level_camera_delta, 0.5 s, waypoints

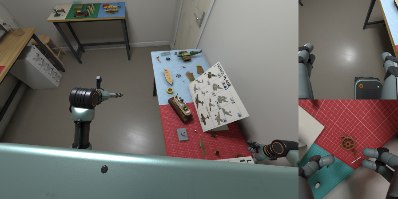R 577 772 75, 2 100 -1, 66 0 75, 47, tips 0 -33 130, 12 32 131, -12 32 131. L -229 545 360, -1 79 61, 99 9 -10, 126, tips 0 75 145, 12 -74 147, -12 -74 147. Base. Camera 863, 0 86 51, 100 0 0

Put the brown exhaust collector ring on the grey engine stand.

R507505496500444502500t500500500i500500501m500500501 L500500500500500500500 B500500500
